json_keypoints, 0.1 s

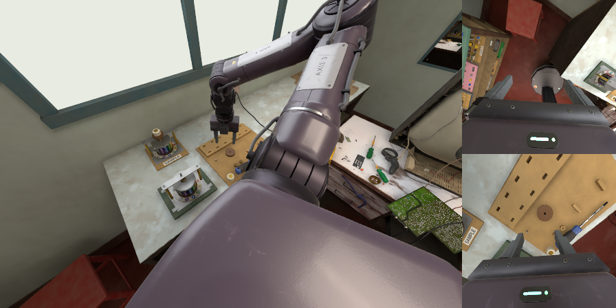R 324 -487 122, 0 1 -100, -93 -38 -1, 64. L 494 180 336, 0 0 -100, 0 -100 0, 110. Base. Head -63 50. Camera 88 -69 611, 28 -57 -77, -89 -45 0
{"right": {"points": [323.7, -488.5, 242.5, 363.2, -471.8, 122.8, 285.4, -503.2, 122.2]}, "left": {"points": [494.0, 179.9, 455.6, 493.8, 114.9, 335.6, 493.7, 244.9, 335.6]}, "base": [0.0, 0.0, 0.000], "head": [-1.106, 0.880]}

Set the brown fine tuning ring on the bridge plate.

{"right": {"points": [315.1, -517.2, 218.3, 353.5, -498.1, 98.6, 278.4, -535.6, 98.0]}, "left": {"points": [494.1, 179.0, 455.7, 494.0, 114.0, 335.7, 494.0, 244.0, 335.7]}, "head": [-1.105, 0.879]}
